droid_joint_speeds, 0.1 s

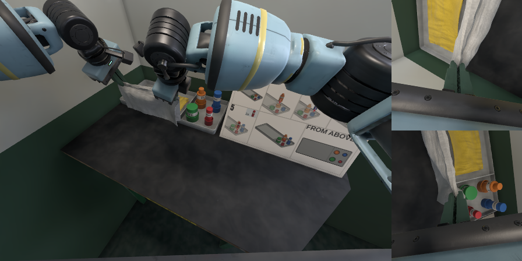R joints 130 6 -86 86 -111 85 13, 592 57 170, 51 9 -86, 80 -40 44, 2. L joints 138 39 -100 84 82 -72 113, 682 247 168, 47 0 -88, -81 40 -43, 2. Torso joints 335. Base. Camera 215 -2 432, 66 -2 -75, -3 -100 0

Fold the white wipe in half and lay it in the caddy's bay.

[0.02, -0.34, -0.18, -0.83, -0.39, -0.45, -0.51, 1.00, -0.08, -0.26, -0.12, -0.81, -0.04, 0.72, -0.33, 1.00, -0.018, 0.000, 0.000, 0.00]
